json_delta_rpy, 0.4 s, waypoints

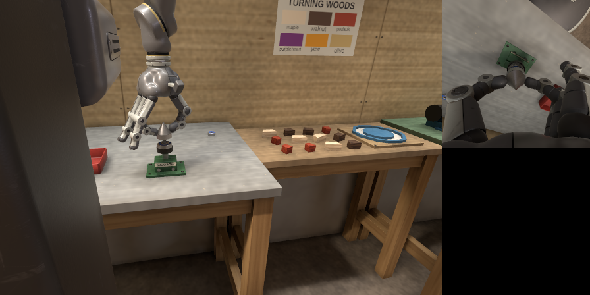R 450 -174 940, 0 0 -100, -37 93 0, 33, tips 0 -30 159, 30 96 176, 0 26 161, -30 103 173. Camera -229 -138 1169, 88 -27 -38, -28 -96 2

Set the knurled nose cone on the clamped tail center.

{"arm": {"position": {"x": 0.2, "y": -0.1, "z": -8.5}, "grip": 0.12, "thumb": {"thumb_x": 0.0, "thumb_y": 14.9, "thumb_z": -8.0}, "index": {"index_x": 0.0, "index_y": -0.3, "index_z": 0.1}, "middle": {"middle_x": 0.0, "middle_y": -22.0, "middle_z": -11.0}, "ring": {"ring_x": 0.0, "ring_y": 5.6, "ring_z": -3.6}}}
